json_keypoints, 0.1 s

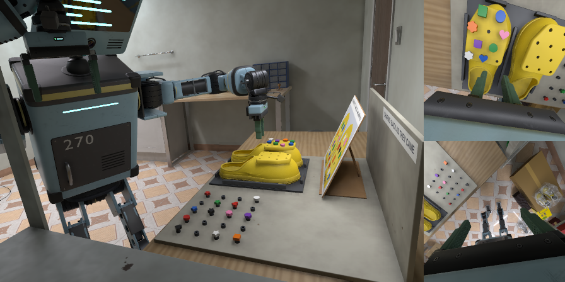R 419 -107 407, 0 0 -100, 0 -100 0, 110. L 383 532 152, 1 1 -100, 48 -88 0, 32. Base. Camera 1091 -239 440, -77 58 -28, 62 78 -10
{"right": {"points": [418.3, -106.8, 527.4, 418.7, -41.8, 407.4, 418.6, -171.8, 407.4]}, "left": {"points": [381.4, 530.5, 271.5, 395.3, 508.5, 151.5, 370.4, 554.5, 151.6]}, "base": [0.0, 0.0, 0.000]}

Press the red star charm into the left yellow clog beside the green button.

{"right": {"points": [418.3, -106.7, 527.5, 418.7, -41.7, 407.5, 418.6, -171.7, 407.5]}, "left": {"points": [386.6, 476.1, 274.6, 400.2, 453.6, 154.6, 375.3, 499.7, 154.5]}}
